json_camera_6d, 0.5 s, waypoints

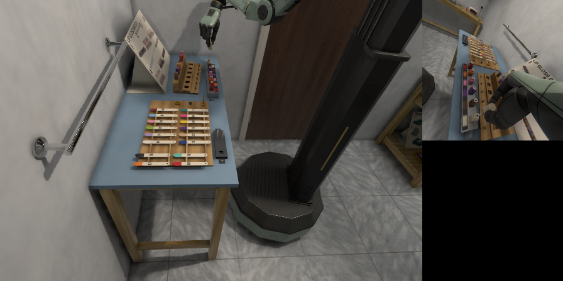R -5 -523 1245, -7 71 70, -55 56 -63, 6, tips 19 38 148, 22 71 150, 8 54 76, -14 52 67. Base. Camera 1415, 6 -72 -69
{"arm": {"position": [-0.005, -0.523, 1.245], "rotation": [0.834, 0.425, -0.352, -0.548, 0.555, -0.626], "gripper": 0.006, "thumb": [0.019, 0.038, 0.148], "index": [0.022, 0.071, 0.150], "middle": [0.008, 0.054, 0.076], "ring": [-0.014, 0.052, 0.067]}, "base": [0.000, 0.000, 0.000]}

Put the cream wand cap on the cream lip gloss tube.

{"arm": {"position": [-0.008, -0.503, 1.265], "rotation": [0.910, 0.326, -0.257, -0.411, 0.616, -0.672], "gripper": 0.000, "thumb": [0.021, 0.050, 0.145], "index": [0.023, 0.059, 0.146], "middle": [0.008, 0.054, 0.076], "ring": [-0.014, 0.052, 0.067]}, "base": [0.000, 0.000, 0.000]}
